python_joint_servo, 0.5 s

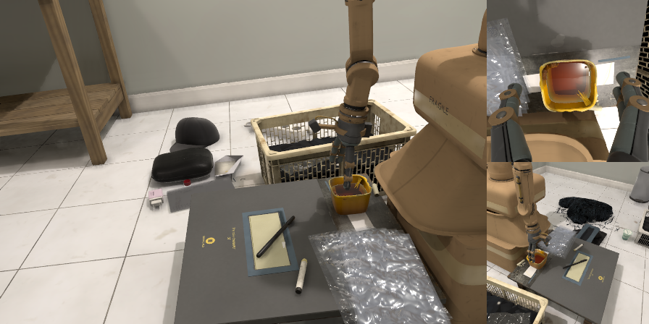R joints 27 76 107 -15 -15 88, 323 -116 243, 18 -1 -98, -5 -100 0, 106, tips 0 -61 123, 10 60 123, -10 60 123. Torso joints 11. Camera 525 676 708, 2 -89 -46, -99 4 -12
arm.servo_j([0.473, 1.325, 1.863, -0.265, -0.259, 1.541])
arm.gripper.move(0.106)
arm.move_thumb(0.000, -0.061, 0.123)
arm.move_index(0.010, 0.060, 0.123)
arm.move_middle(-0.010, 0.060, 0.123)
torso.move(0.011)

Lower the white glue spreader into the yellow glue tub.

arm.servo_j([0.374, 1.335, 1.858, -0.297, -0.315, 1.482])
arm.gripper.move(0.086)
arm.move_thumb(0.000, -0.049, 0.123)
arm.move_index(0.010, 0.047, 0.123)
arm.move_middle(-0.010, 0.048, 0.123)
